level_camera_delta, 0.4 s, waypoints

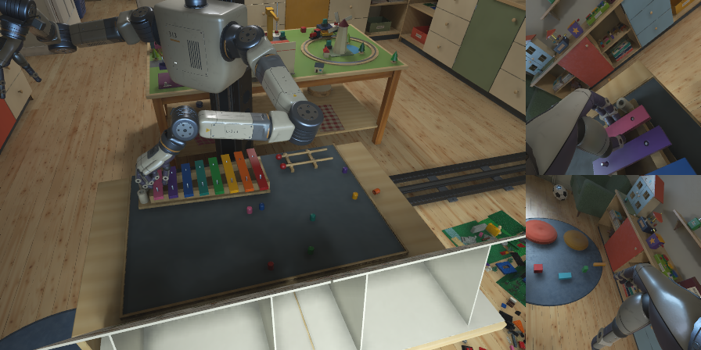R -736 468 935, 0 100 0, -48 0 -88, 96, tips 15 -12 123, 21 106 124, 4 106 125, -13 107 122, -28 104 102. L -307 654 708, -2 100 1, 97 2 26, 22, tips 16 -27 125, 23 -64 125, 6 -64 125, -10 -43 56, -22 -42 51. Base. Camera 720, 0 66 75, 100 0 0

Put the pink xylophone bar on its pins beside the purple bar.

R500500500 L500500500500500500508t500503500i499496500m500496500r500500500l500500500 B500500500
